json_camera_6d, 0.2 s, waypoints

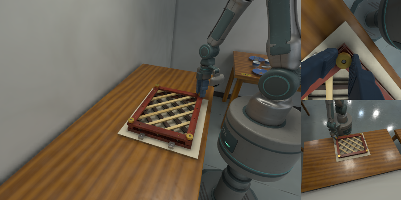R 297 -30 952, 0 88 47, 20 46 -86, 26. Base. Camera 576, 2 -83 -56
{"arm": {"position": [0.297, -0.030, 0.952], "rotation": [0.979, -0.099, 0.179, 0.204, 0.462, -0.863], "gripper": 0.026}, "base": [0.000, 0.000, 0.000]}

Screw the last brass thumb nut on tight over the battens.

{"arm": {"position": [0.290, -0.030, 0.953], "rotation": [0.965, 0.162, -0.208, -0.260, 0.455, -0.852], "gripper": 0.017}, "base": [0.000, 0.000, 0.000]}
